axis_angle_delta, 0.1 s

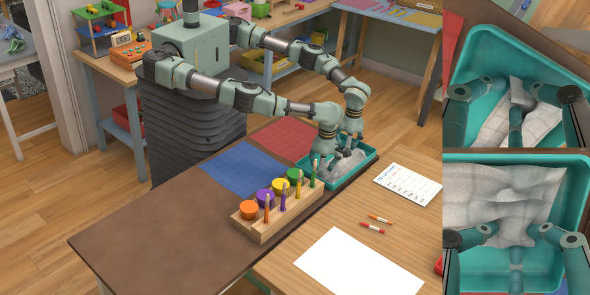R 635 -12 20, 1 0 -100, -59 -80 -1, 34, tips 0 -33 147, 20 12 146, -16 9 147. L 647 169 20, 1 -1 -100, 59 80 0, 34, tips 0 18 146, 21 -12 146, -28 -18 146. Base. Camera 1139 -1188 1009, -52 62 -59, 77 63 -1

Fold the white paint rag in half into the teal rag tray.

right position: -0.1 -0.1 -0.4; rotation: -0.30 0.90 -0.31 0.5; gripper: 2.8; thumb: 0.0 0.0 0.0; index: -0.3 -0.1 0.0; middle: 0.5 -0.3 0.0
left position: 0.0 0.1 -0.4; rotation: 0.80 0.57 0.19 0.6; gripper: 3.0; thumb: 0.0 -0.4 0.0; index: -0.4 0.2 0.0; middle: -0.2 0.0 0.1
base: 0.0 0.0 0.0
